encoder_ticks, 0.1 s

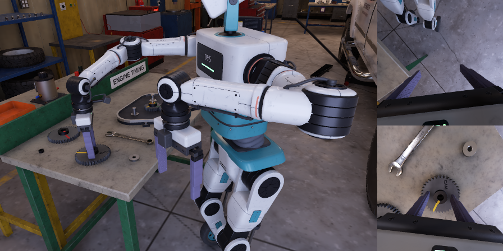R joints 92 16 -106 63 -81 77 -129, 574 -117 29, 0 0 -100, 11 99 0, 68. L joints 118 69 -112 124 -80 88 -108, 363 298 136, 0 1 -100, -33 94 0, 128. Torso joints 387. Base. Camera 533 839 605, -31 -83 -47, -94 35 -1
3090,2233,838,2762,1121,2921,585,68,3385,2836,772,3463,1133,3048,823,128,387,0,0,2048

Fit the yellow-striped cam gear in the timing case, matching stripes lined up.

3090,2233,838,2761,1121,2921,585,28,3385,2836,772,3463,1133,3048,823,128,387,0,0,2048
